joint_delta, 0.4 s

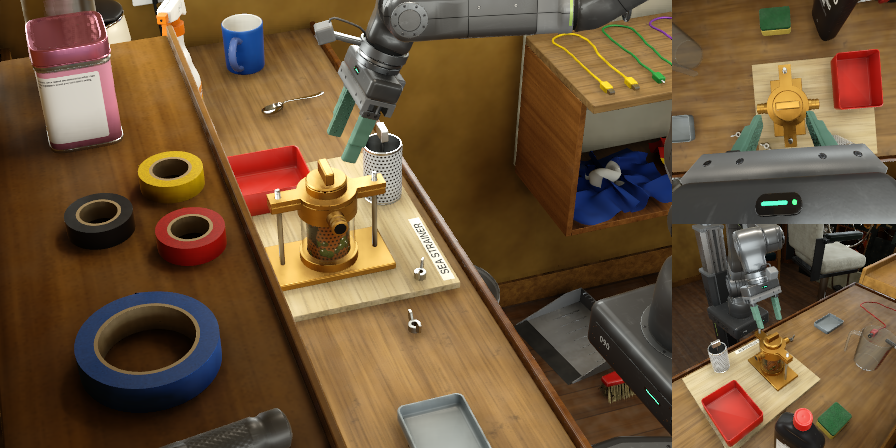R joints 22 18 74 7 65 -18, 539 -238 1125, 40 -4 -91, -10 -99 0, 62. Torso joints 396. Base. Camera 1020 999 1959, -28 -75 -59, -93 37 -3

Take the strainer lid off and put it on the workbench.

R506508498501491492500 B500500500
